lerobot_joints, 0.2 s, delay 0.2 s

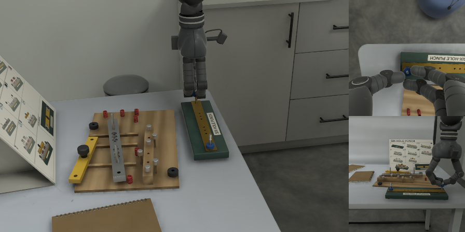R joints 110 27 -118 105 -67 13 56, 746 -97 51, -1 2 -100, -34 94 2, 2, tips 0 -15 159, 15 16 161, -15 3 158. Torso joints 453. Camera 504 907 553, 25 -84 -48, -96 -26 -3
{"j1.pos": 110.1, "j2.pos": 27.1, "j3.pos": -117.8, "j4.pos": 105.1, "j5.pos": -66.9, "j6.pos": 13.0, "j7.pos": 56.4, "grip.pos": 2, "thumb_x.pos": 0.0, "thumb_y.pos": -15.2, "thumb_z.pos": 159.1, "index_x.pos": 15.2, "index_y.pos": 16.3, "index_z.pos": 161.1, "middle_x.pos": -15.2, "middle_y.pos": 3.0, "middle_z.pos": 157.7, "t1.pos": 453.4}

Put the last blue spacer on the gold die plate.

{"j1.pos": 109.3, "j2.pos": 27.1, "j3.pos": -118.0, "j4.pos": 105.0, "j5.pos": -66.6, "j6.pos": 12.3, "j7.pos": 56.3, "grip.pos": 0, "thumb_x.pos": 0.0, "thumb_y.pos": -10.1, "thumb_z.pos": 156.2, "index_x.pos": 15.2, "index_y.pos": 8.1, "index_z.pos": 157.1, "middle_x.pos": -15.2, "middle_y.pos": 3.3, "middle_z.pos": 157.8, "t1.pos": 453.4}
